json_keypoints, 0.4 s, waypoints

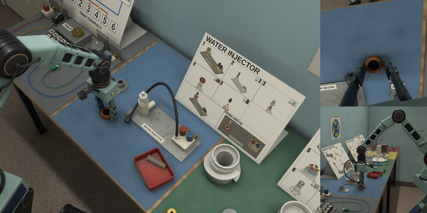R 487 -190 24, 0 1 -100, 27 96 1, 49. Base. Camera -175 -672 1149, 55 21 -81, 37 -93 0
{"arm": {"points": [486.7, -191.7, 144.2, 477.4, -223.4, 23.8, 495.6, -157.1, 24.6]}, "base": [0.0, 0.0, 0.000]}

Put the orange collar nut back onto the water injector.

{"arm": {"points": [486.1, -190.9, 156.2, 478.7, -218.5, 36.0, 494.3, -162.0, 36.4]}}
